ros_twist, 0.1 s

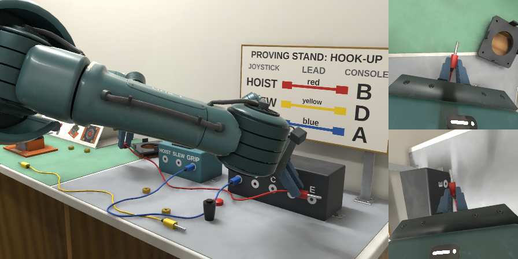R 600 -343 79, 41 -35 -84, -91 -18 -37, 14. L 605 238 77, 11 39 -92, 97 -24 1, 14. Base. Camera -187 -717 406, 74 63 -23, 65 -76 0

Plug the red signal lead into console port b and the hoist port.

right_twist: {linear: {x: -0.013, y: 0.065, z: 0.031}, angular: {x: -0.03, y: 0.03, z: 0.69}}
right_gripper: {position: 0.006}
left_twist: {linear: {x: -0.019, y: -0.066, z: 0.037}, angular: {x: -0.04, y: -0.04, z: -0.67}}
left_gripper: {position: 0.008}
cmd_vel: {linear: {x: 0.000, y: 0.000}, angular: {z: 0.00}}
